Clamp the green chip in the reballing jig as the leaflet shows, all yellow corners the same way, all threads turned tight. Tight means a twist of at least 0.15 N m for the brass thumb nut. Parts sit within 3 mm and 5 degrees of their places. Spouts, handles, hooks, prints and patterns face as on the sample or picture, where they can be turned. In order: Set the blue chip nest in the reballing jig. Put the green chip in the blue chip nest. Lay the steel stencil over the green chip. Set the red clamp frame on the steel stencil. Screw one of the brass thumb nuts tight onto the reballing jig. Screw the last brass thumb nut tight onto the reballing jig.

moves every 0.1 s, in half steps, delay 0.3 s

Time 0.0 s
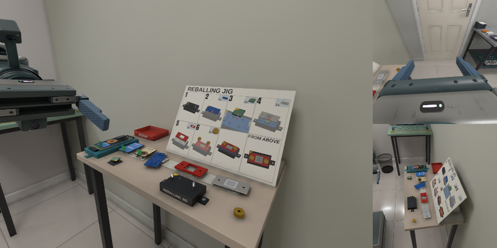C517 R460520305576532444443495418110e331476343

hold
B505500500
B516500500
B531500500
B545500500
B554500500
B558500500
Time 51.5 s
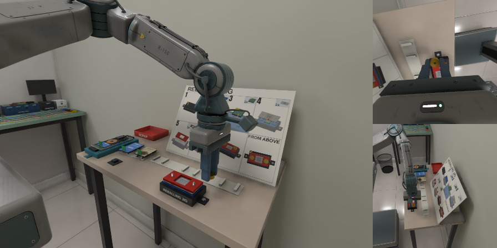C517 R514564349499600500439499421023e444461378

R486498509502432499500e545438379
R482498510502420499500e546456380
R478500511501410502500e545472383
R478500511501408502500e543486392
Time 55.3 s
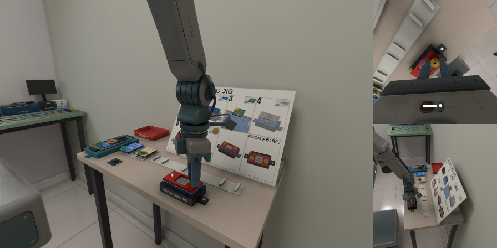C517 R505569352500600500510500400023e473437317

R500502500500612500500
R500502500500612500500
R502502499498612501500
R502502499498614501500
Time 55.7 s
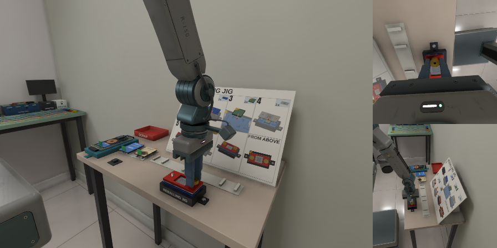C517 R505570352500600500433500426023e469435324

R501502497500614500500
R501502497500612500500
R501502497498612501500e479506545
R501502497498612501500
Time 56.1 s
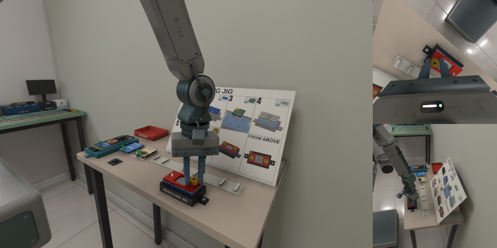C517 R505570352500600500400500499023e466435332

R501502497500612500500
R501500497500612500500
R501500497498612501500
R501500496497612499500
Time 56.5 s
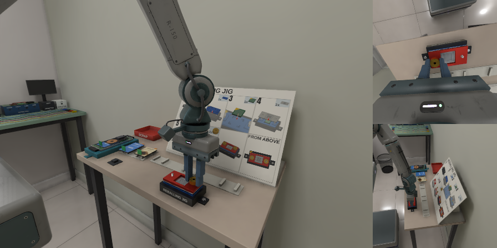C517 R505570352500600500432500573023e461436340

R501500496499612498500
R501500496499612498500
R501500496498612501500e476520550
R501500496498612501500
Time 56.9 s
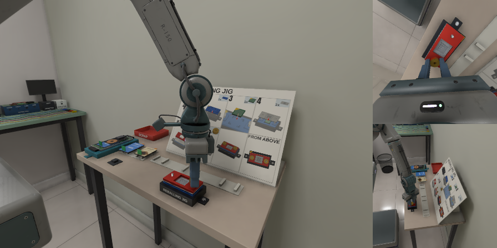C517 R505570352500600500508500600023e457438348

R501500496497612499500
R501500496497612499500
R501500496499612498500
R501500496499612498500
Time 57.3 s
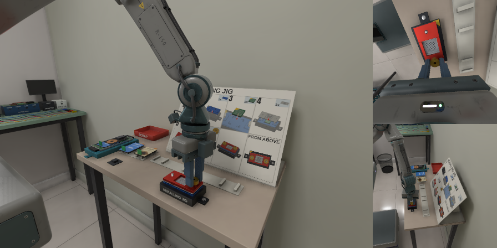C517 R505570352500600501579500561023e453441357

R501500496498612501500
R501500496497612499500
R501500496497612499500e477532539
R501500496499612498500
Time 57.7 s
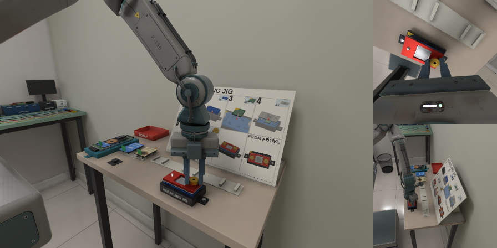C517 R505570352500600501599500483023e448446365

R501500496497604499500
R501500496498566501500
hold
hold
